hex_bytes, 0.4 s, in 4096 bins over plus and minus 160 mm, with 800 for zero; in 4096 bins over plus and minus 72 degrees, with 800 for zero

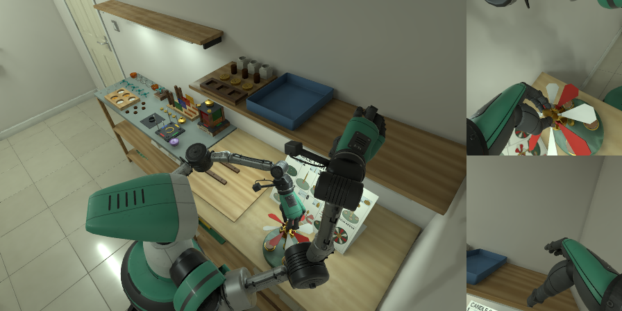R 226 422 481, 18 64 75, 58 -68 45, 96, tips 15 -12 123, 21 106 124, 4 106 125, -13 107 122, -28 104 102. L 126 918 551, -1 100 0, -37 0 93, 13, tips 15 -31 125, 24 -60 126, 6 -59 125, -10 -43 58, -21 -41 53. Base. Camera 1133, -6 70 71, 100 9 0

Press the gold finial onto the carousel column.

8008008008008008000008008008008008008008008008008008008008008008008067FB752800800800D2B80180D8018027E18028007F180280180180E7FD80680C800800800
